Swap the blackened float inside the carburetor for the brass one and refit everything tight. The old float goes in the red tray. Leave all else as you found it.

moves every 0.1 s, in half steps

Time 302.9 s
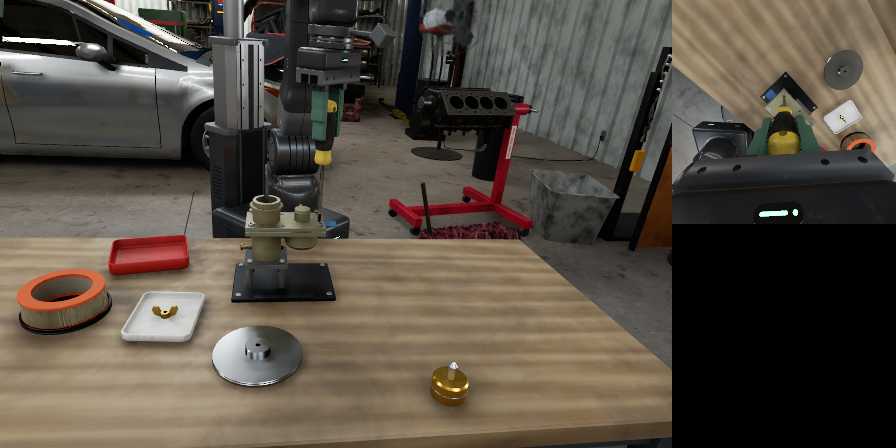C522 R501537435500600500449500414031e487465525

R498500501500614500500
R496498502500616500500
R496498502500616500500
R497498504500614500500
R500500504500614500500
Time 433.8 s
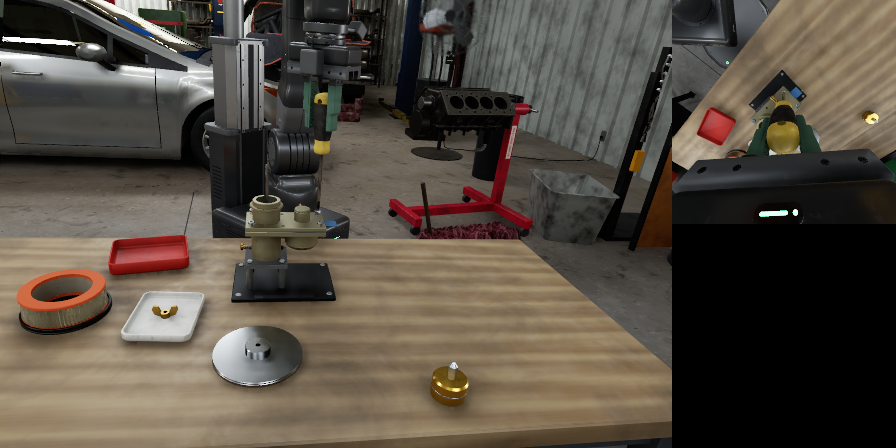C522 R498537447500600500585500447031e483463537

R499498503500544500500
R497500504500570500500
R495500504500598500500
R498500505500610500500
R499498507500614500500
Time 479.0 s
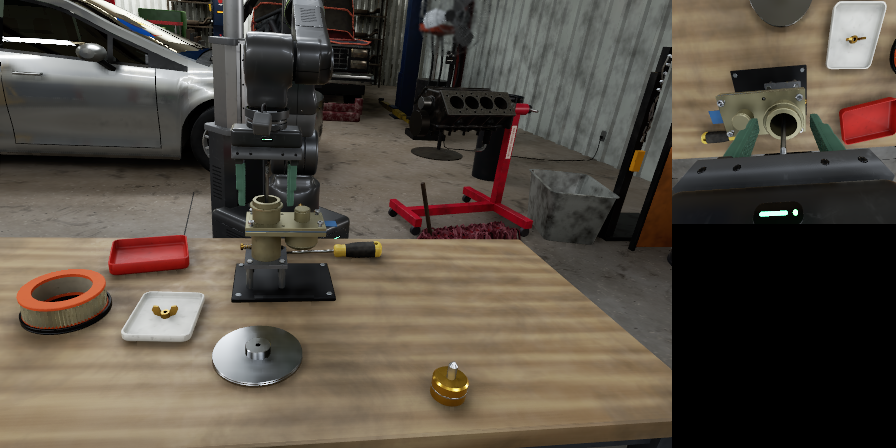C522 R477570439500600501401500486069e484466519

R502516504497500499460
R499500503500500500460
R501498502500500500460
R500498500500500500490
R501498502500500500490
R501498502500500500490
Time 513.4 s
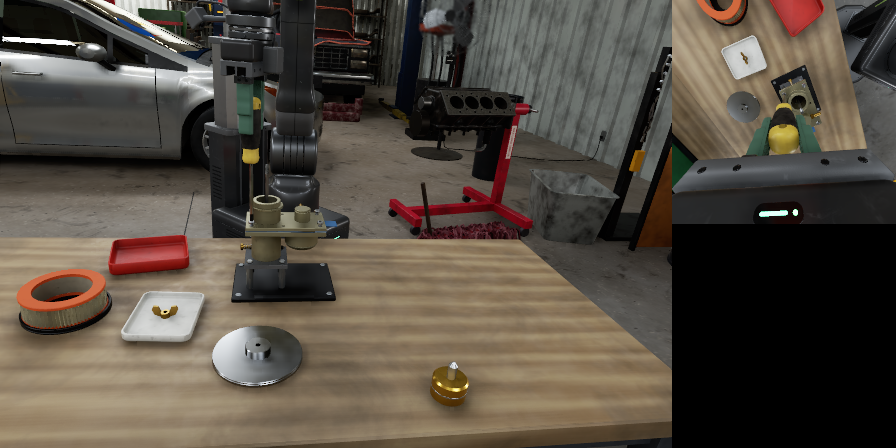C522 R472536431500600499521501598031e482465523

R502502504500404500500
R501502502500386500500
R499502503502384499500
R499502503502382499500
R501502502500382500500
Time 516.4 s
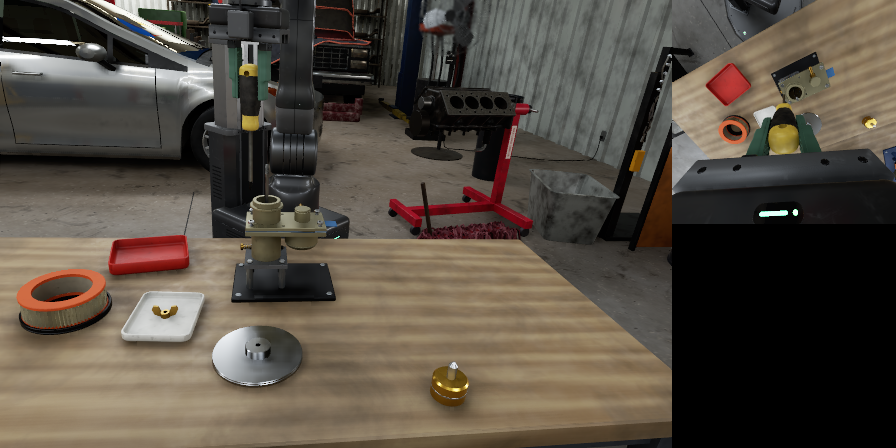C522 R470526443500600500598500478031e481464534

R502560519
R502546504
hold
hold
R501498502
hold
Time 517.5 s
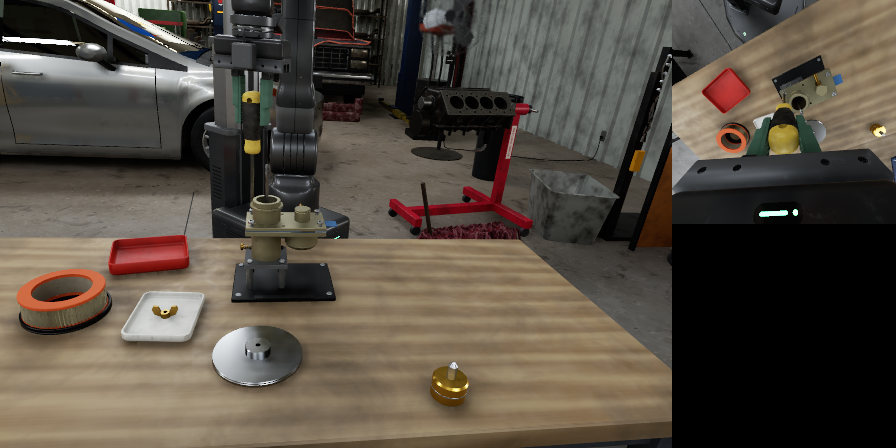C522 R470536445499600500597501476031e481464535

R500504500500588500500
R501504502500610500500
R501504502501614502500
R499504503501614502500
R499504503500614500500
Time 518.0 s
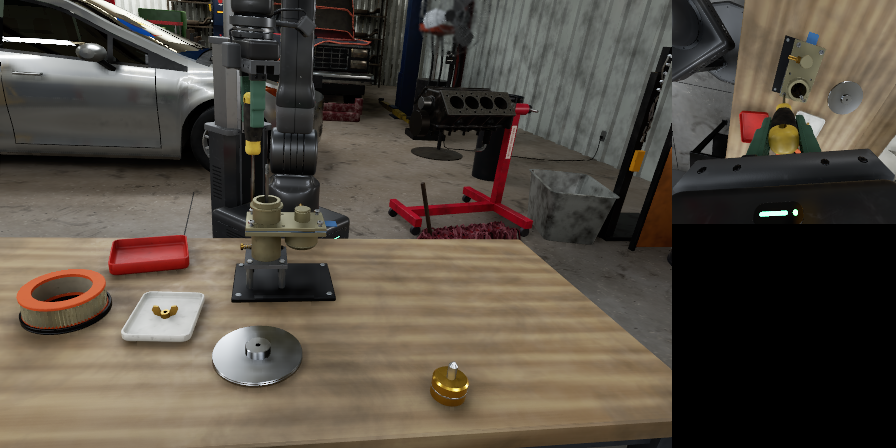C522 R470536445500600500538500408031e481464535

R499504503502614499500
R501504502503614501500
R501504502503614501500
R502504504503614501500
R500504504502614499500
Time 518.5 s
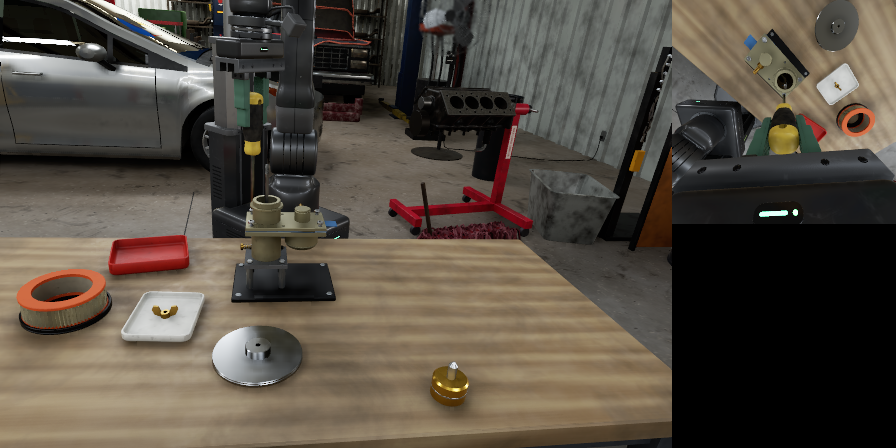C522 R470536445500600500448500415031e481464535

R500504504502614499500
R502504504502614499500
R502504504503614501500
R502504504502614499500
R502504504502614499500
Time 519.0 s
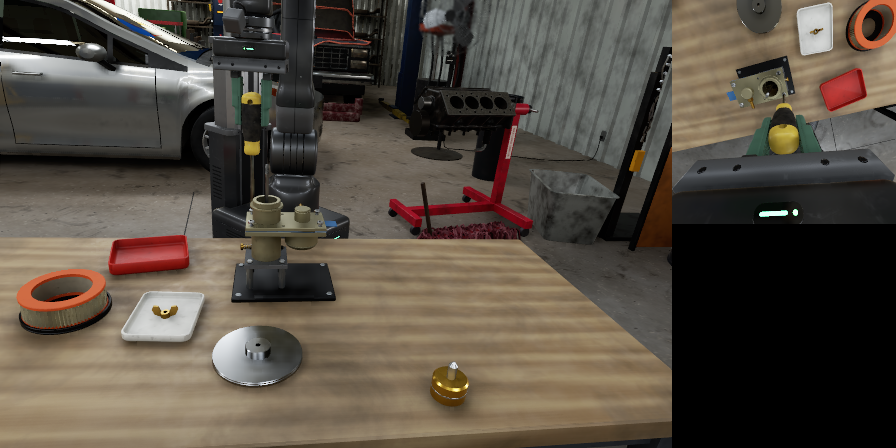C522 R470536445500600499401500513031e481463536

R502504504502614499500
R503504501502614499500
R503504501502614499500
R503504501502606499500
R502504504501568497500
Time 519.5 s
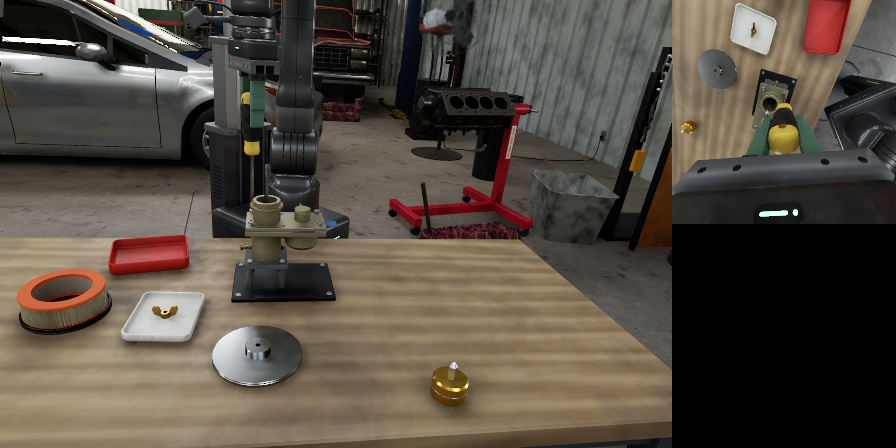C522 R470536445500600499460501592031e481463536

R502504504501526497500
hold
hold
R503504501502454499500
R503504501502406499500
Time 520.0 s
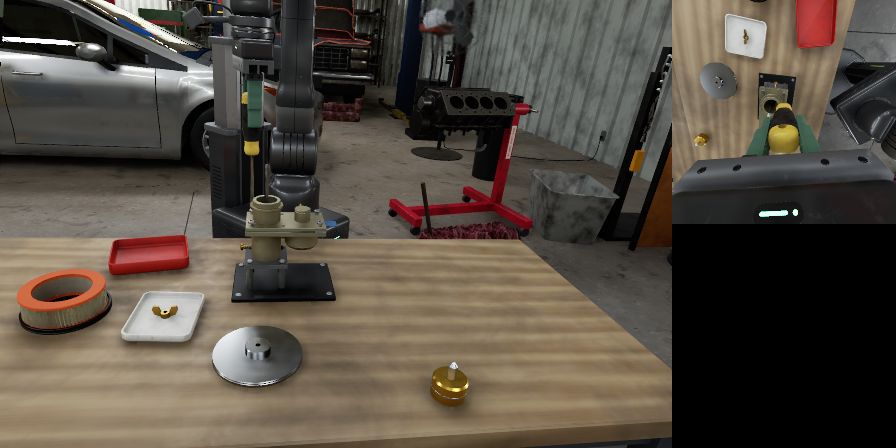C522 R470536445500600499459501591031e481463536

R501504502502388499500
R502504504502386499500
R502504504502386499500
R502504504502386499500
R501504502502386499500
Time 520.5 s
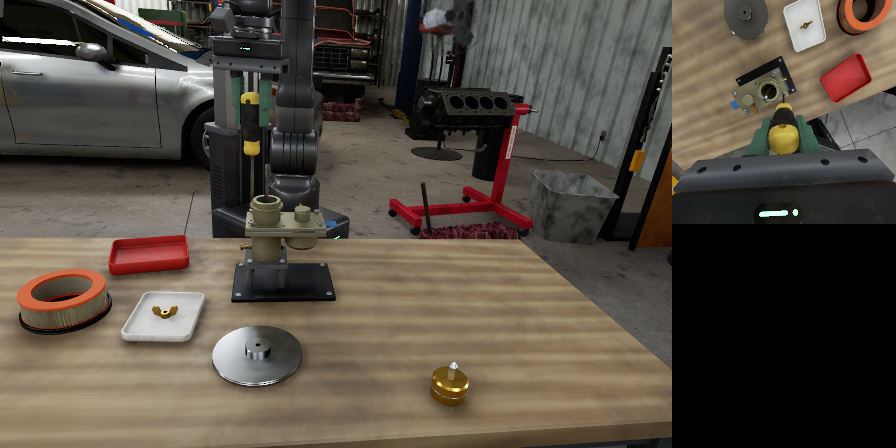C522 R470536445500600499402501521031e481463536

R501504502503386501500
R501504502503386501500
R501504502503386501500
R501504502503384501500
R501504502503384501500
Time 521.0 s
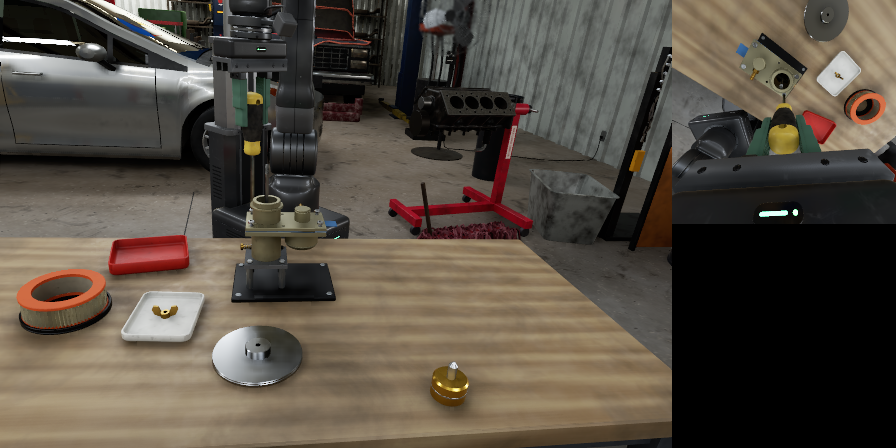C522 R470536445500600500441500419031e481464535

R502504504503386501500
R502504504501386502500
R501504502501386502500
R501504502503386501500
R501504502503386501500
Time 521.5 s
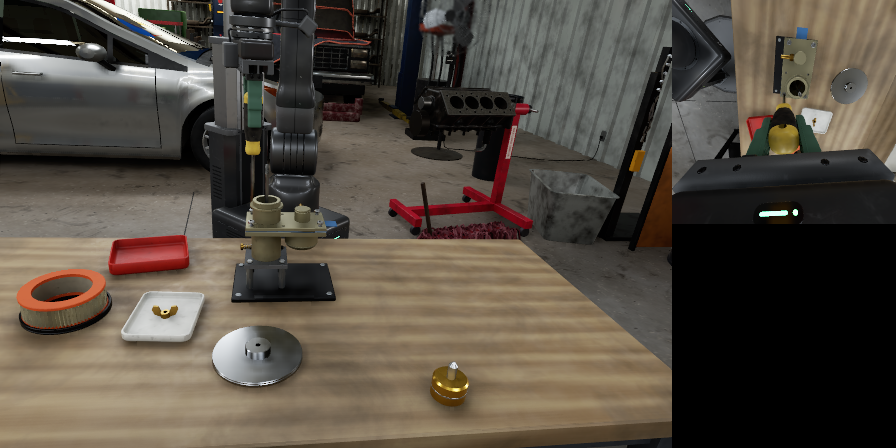C522 R470536445500600500540500409031e481464535

R501504502500386500500
R501504502500384500500
R501502502500392500500
R501496502501432502500
R501490502500482500500
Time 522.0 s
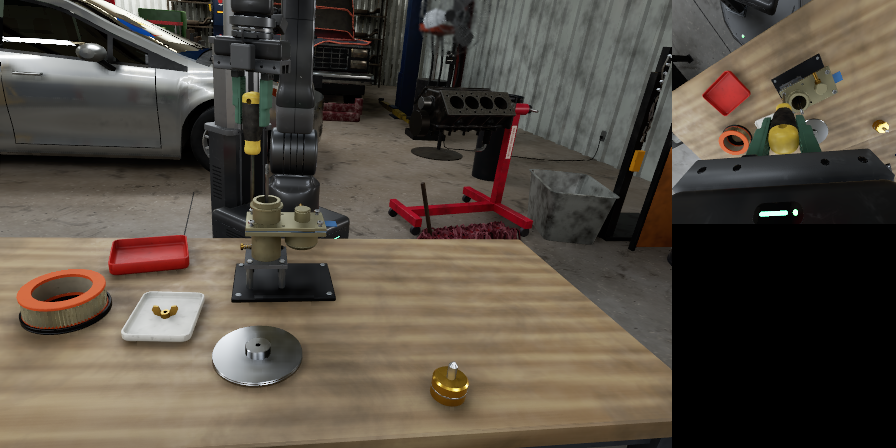C522 R470536445500600500596500473031e481464536

R501490502500542500500
R501494502500590500500
R501498502500610500500
R501500502500614500500
R499500503500616500500
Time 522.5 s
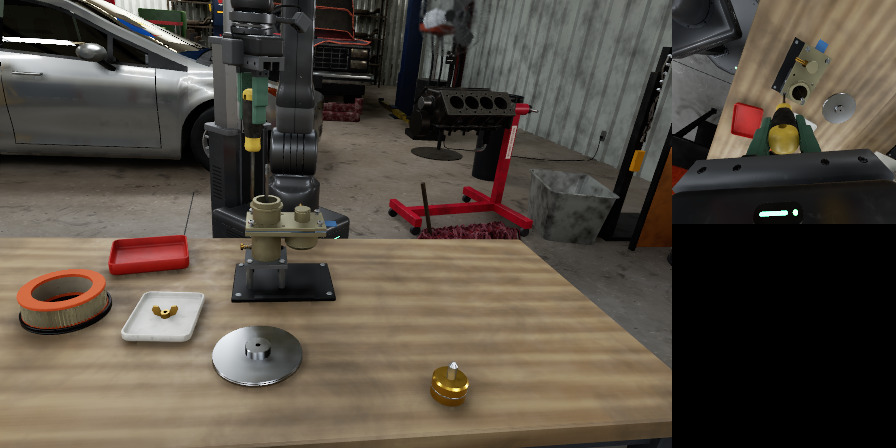C522 R470535445500600500555500417031e481464536

R501498502500616500500
R501498502500614500500
R501498502500614500500
R501500502500616500500
R501500502500616500500
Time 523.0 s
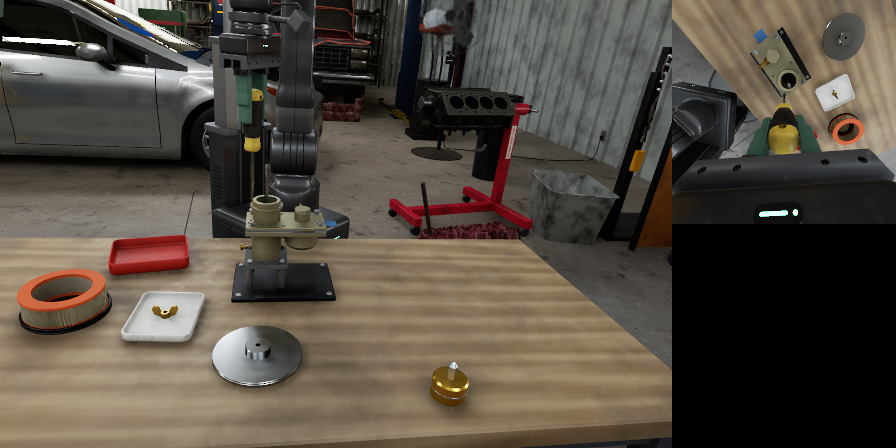C522 R470535445500600500453500412031e481464536

R501498502500614500500
R501498502500614500500
R501498502500616500500
R501500502500616500500
R502498504500614500500
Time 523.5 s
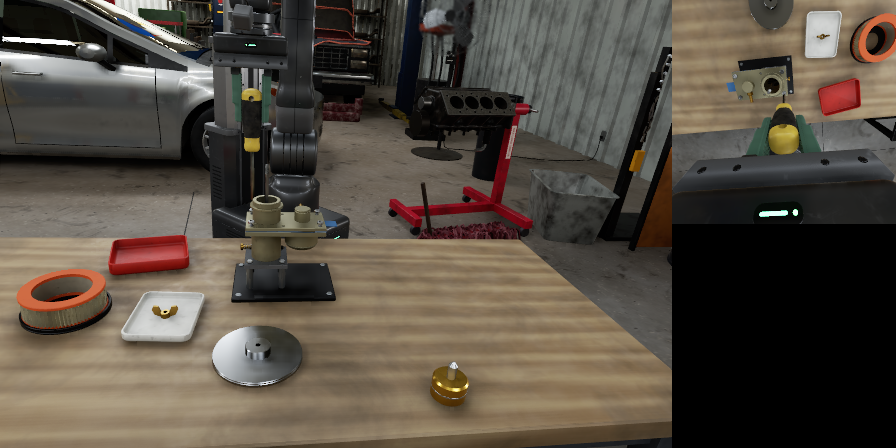C522 R470535445500600500400500499031e481463536

R502498504500614500500
R503498501500616500500
R503500501500616500500
R501500502500614500500
R501498502500614500500
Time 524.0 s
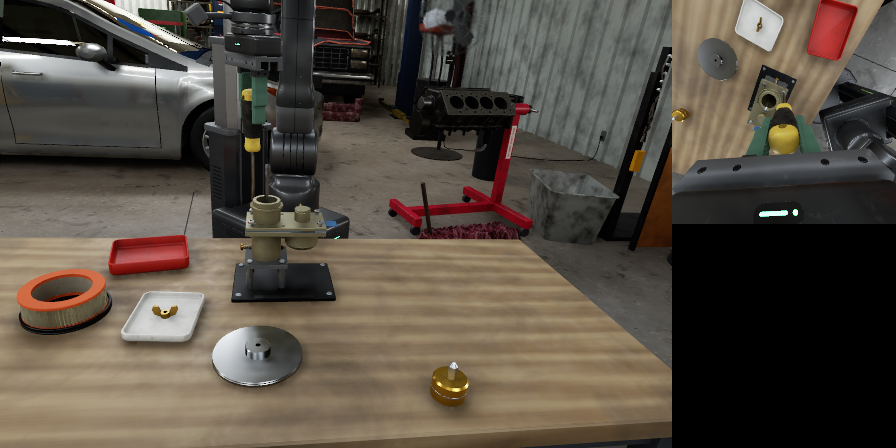C522 R470535445500600500450500587031e481463536

R501498502498616501500
R502500499498608501500
R501506502500568500500
R501512502
R501510502500504500500
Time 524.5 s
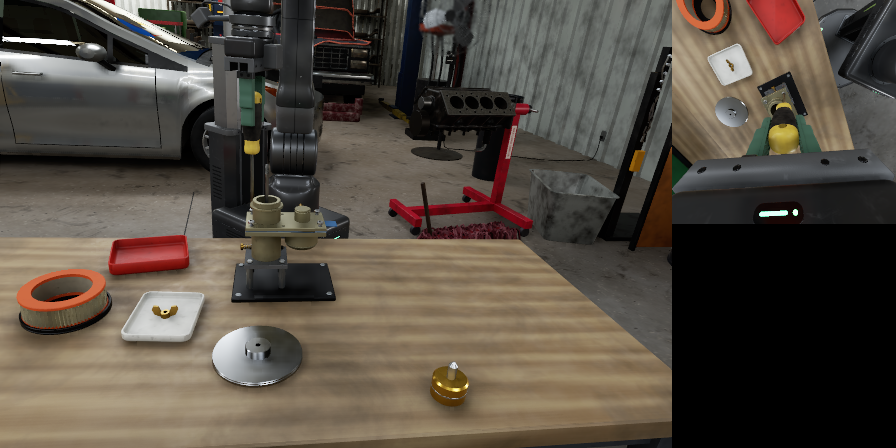C522 R470536445500600499521501598031e481463536

hold
R501504502500500500500
hold
R501504502500492500500
R500504500500452500500
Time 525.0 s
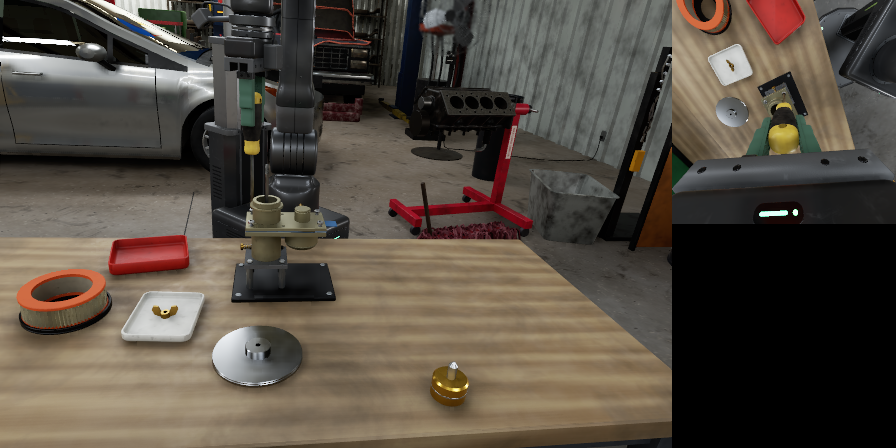C522 R470536445500600499520501598031e481463536

R500504500500408500500
R500504500501388502500
R501504502501384502500
R501504502500382500500
R501504502500382500500
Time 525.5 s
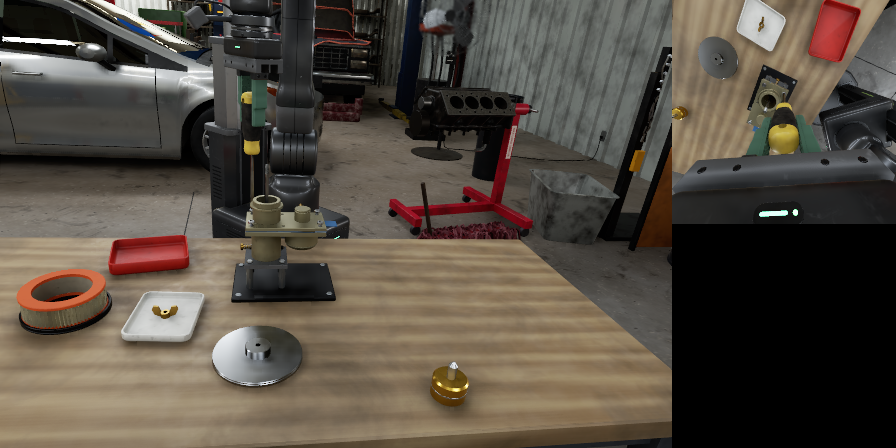C522 R470536445501600499431501573031e481463536

R500504500500382500500
R502504499502382499500
R502504499502382499500
R503504501500382500500
R501504502500384500500
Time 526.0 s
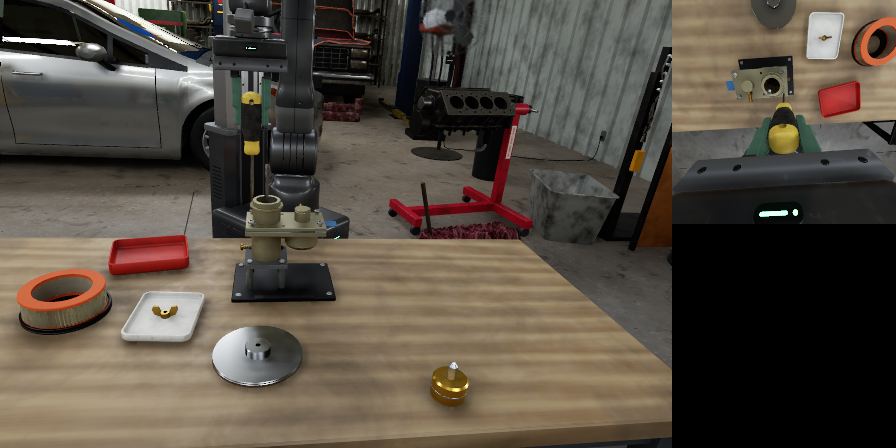C522 R470536445500600500403500474031e481463536

R501504502500384500500
R501504502502382499500
R503504501502382499500
R503504501502382499500
R503504501500382500500
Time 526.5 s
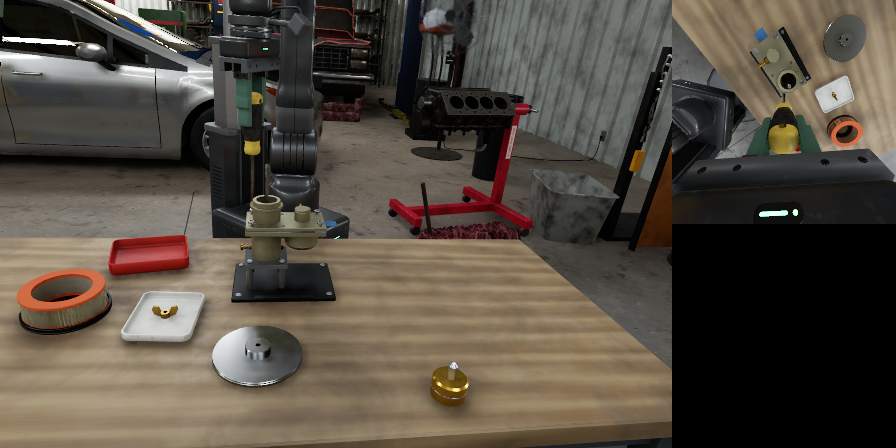C522 R470536445500600500476500403031e481464535

R501504502500382500500
R501504502503382501500
R503504501503384501500
R504504503501384502500
R502504504500382500500
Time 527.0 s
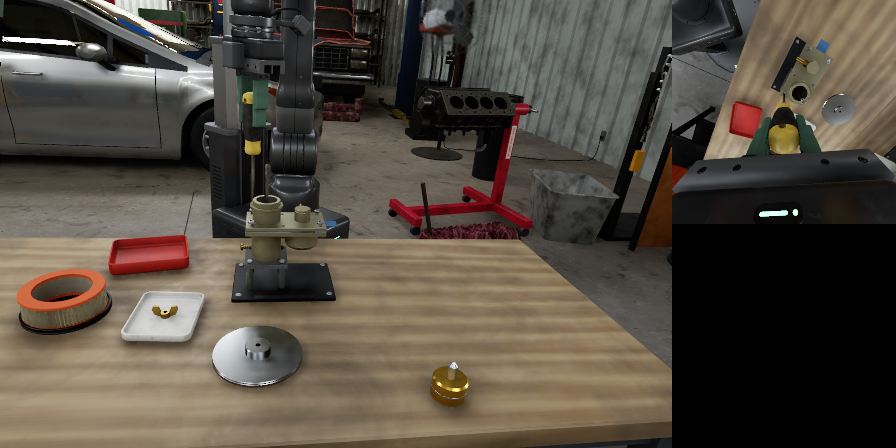C522 R470536445499600500573500432031e481463536

R501504502502390499500
R501498502502430499500
R501486502503472501500
R502456504500486500500
R508432503500484500500
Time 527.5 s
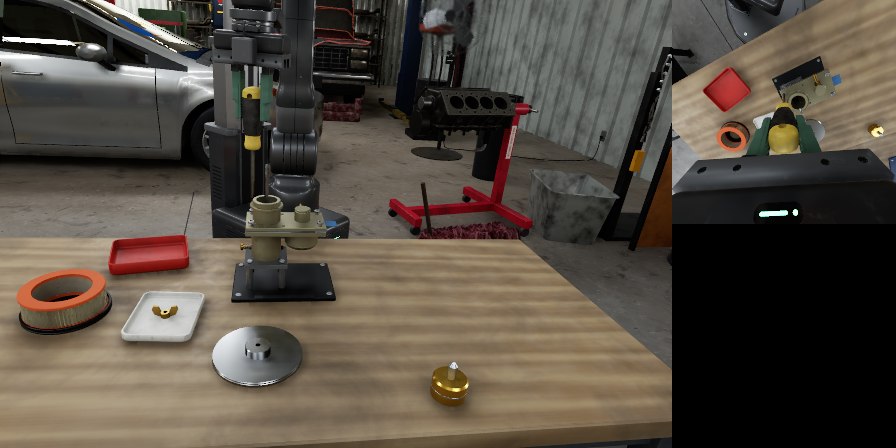C522 R470532445499600500598501481031e481464536

R531446505500484500500
R560476509500486500500
R586494513500486500500
R600498515500488500500
R597500514500488500500
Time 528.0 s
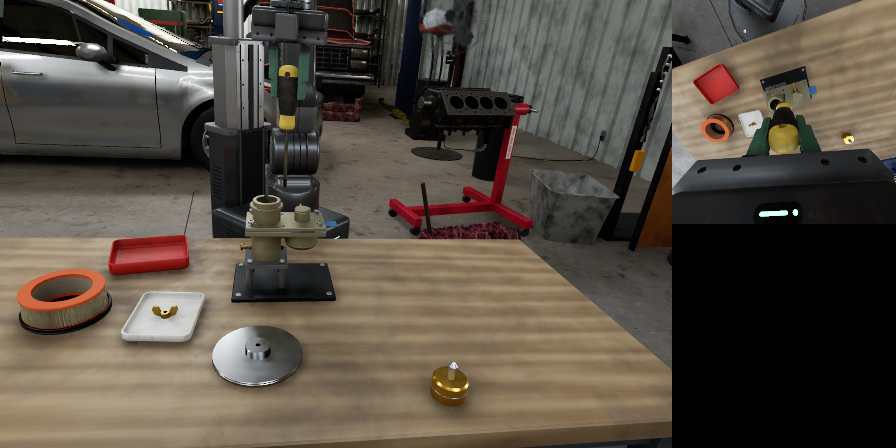C522 R487525447499600500600501494031e482463539

R581508513501488497500
R550536507501484497500
R521560503500480500500
R505546502500486500500
hold
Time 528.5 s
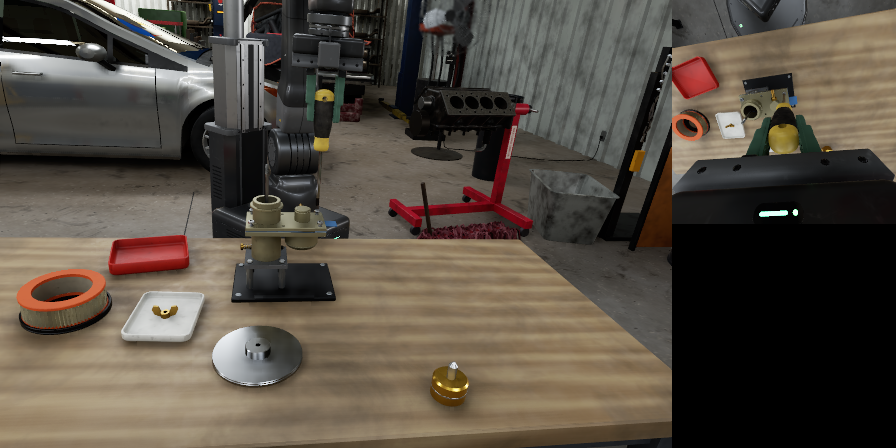C522 R499534448499600500600501507031e483463538

R499500503
hold
R500500500
R499502498
R499506498499500498500
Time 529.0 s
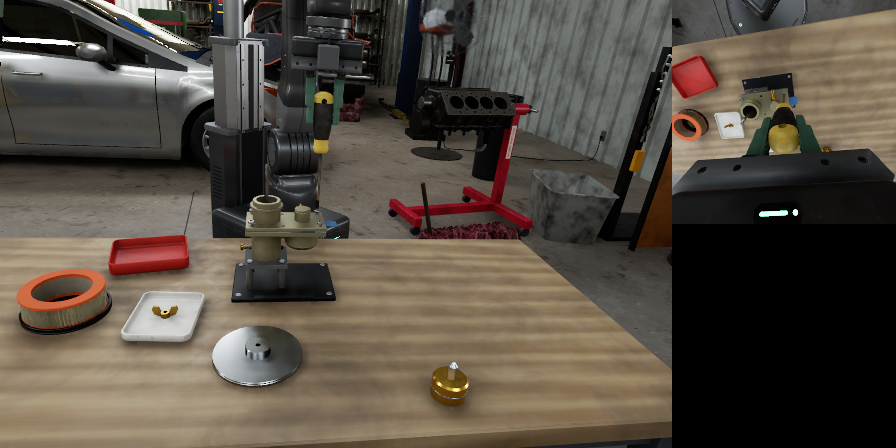C522 R499535448499600500600501508031e483463538

R500510500
R501512502500508500500
R500508500500546500500
R498506501500588500500
R498506501500610500500
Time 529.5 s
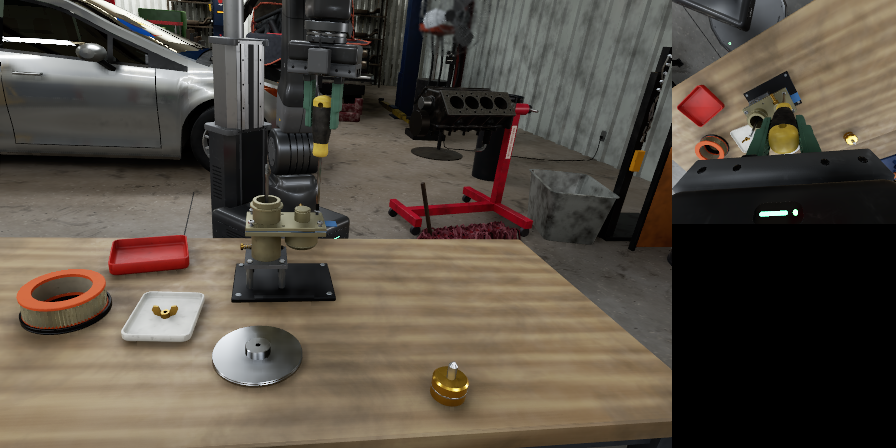C522 R499536448500600500597500475031e483463538

R499506503501614502500
R499506503501614502500
R499506503501614502500
R499506503501614502500
R499506503501614502500
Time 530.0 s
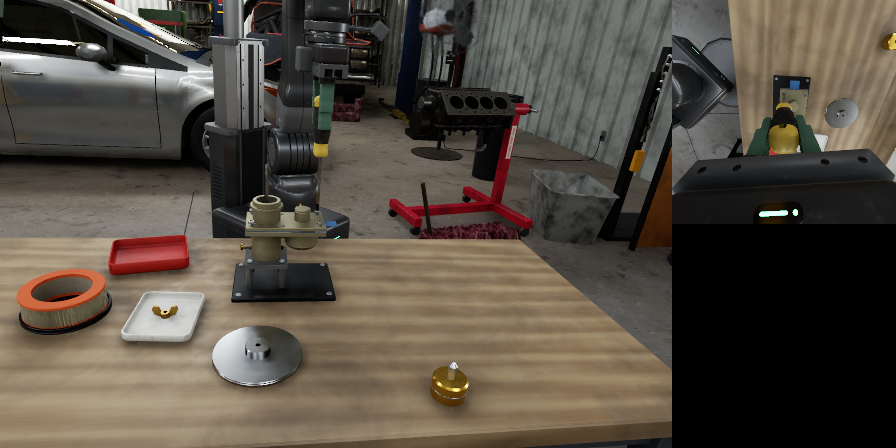C522 R498536448500600500517500401031e483463538

R499506503501614502500
R500506504501614502500
R500506504501614502500
R500506504503614501500
R500506504502614499500
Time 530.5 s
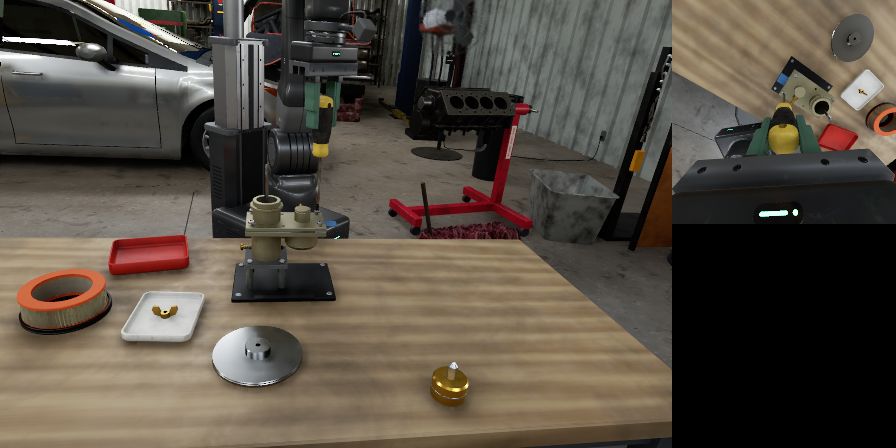C522 R498536449500600500423500436031e482463539

R500506504503614501500
R502506504503614501500
R502506504503616501500
R502506504503616501500
R502506504502614499500
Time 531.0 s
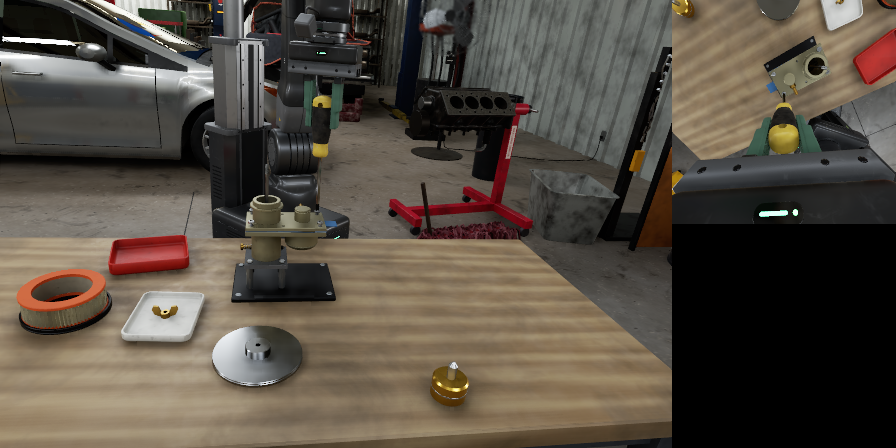C522 R499536449500600499403501526031e482463539

R503506501502614499500
R503506501502606499500
R503506501502568499500
hold
hold
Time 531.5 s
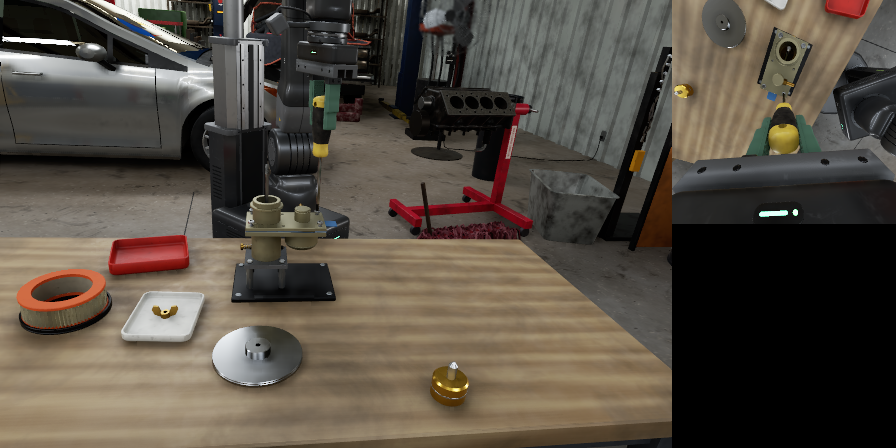C522 R499536449500600499444501583031e482463539

hold
R501506502502454499500
R499506503502408499500
R499506503502388499500
R499506503503386501500
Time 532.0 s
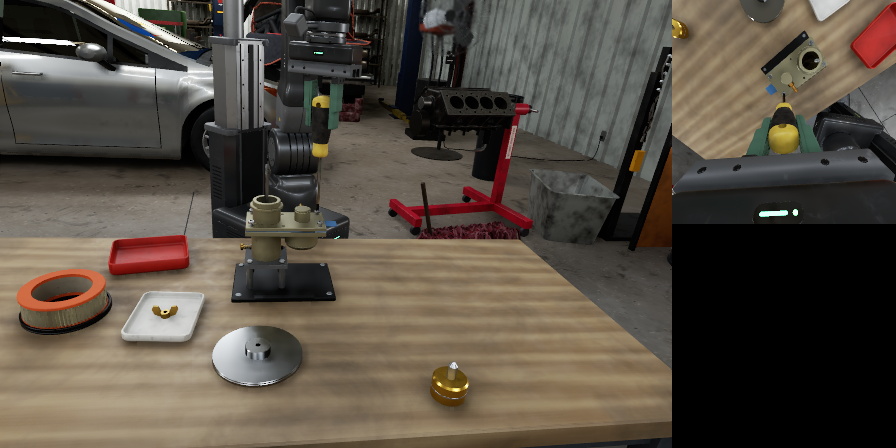C522 R499536449501600499406501533031e482463539

R499506503503386501500
R499506503503386501500
R499506503503386501500
R499506503503386501500
R498506501503386501500
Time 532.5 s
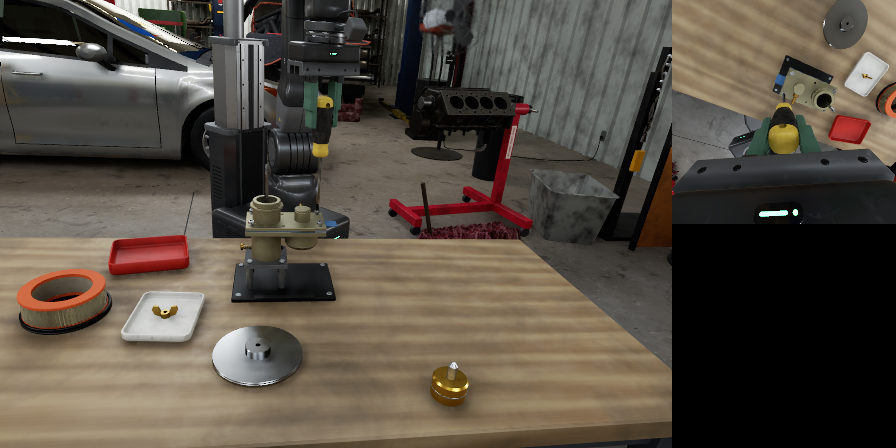C522 R498536449500600500424500435031e482463539

R498506501501386502500
R498506501501386502500
R500506500501384502500
R500506500501384502500
R500506500501386502500
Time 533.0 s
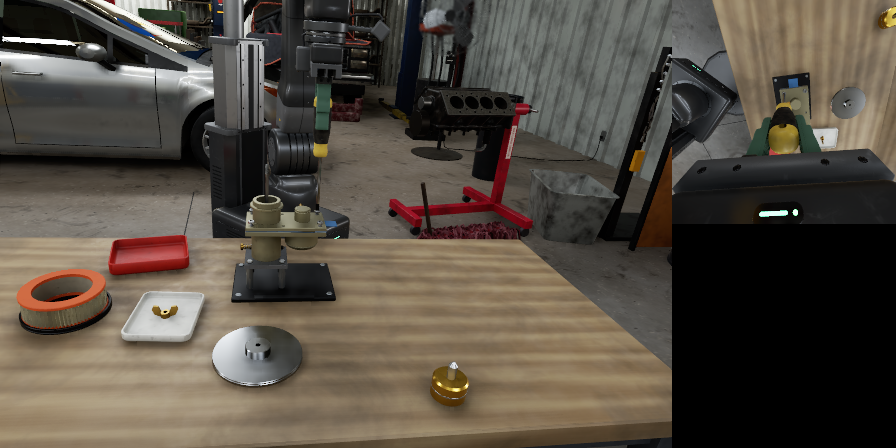C522 R498536448500600500509500400031e483463538

R500506500501386502500
R500506500501386502500
R501506502501386502500
R503506501501386502500
R503506501500386500500
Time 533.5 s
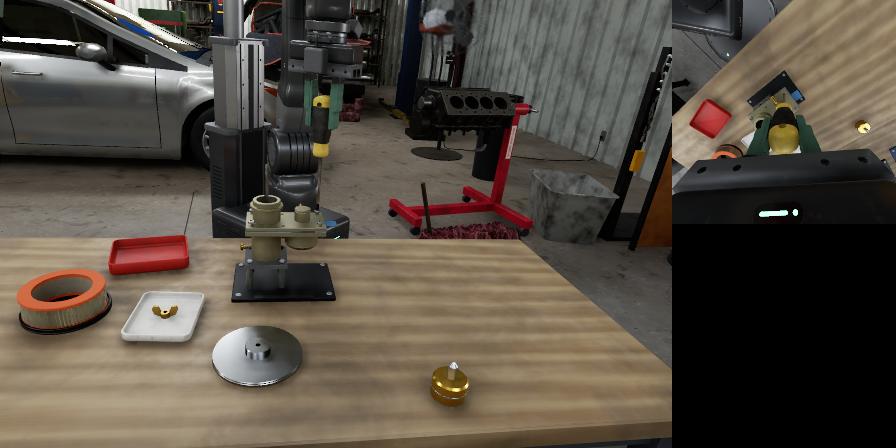C522 R499536448500600500595500468031e483463538

R501504502500392500500
R501498502500432500500
R501492502500482500500
R500492500500542500500
R498496501500590500500
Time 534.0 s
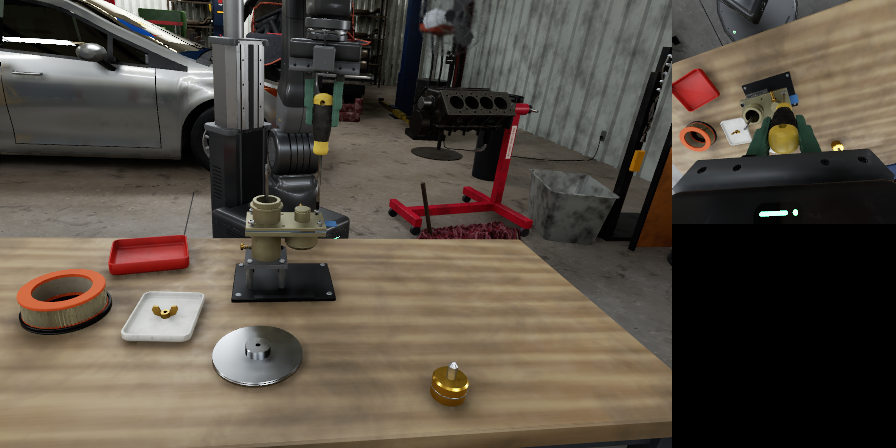C522 R499535448500600500599500484031e483463538

R498498501500610500500
R499498503500614500500
R499498503501616502500
R499500503501616502500
R499500503500614500500
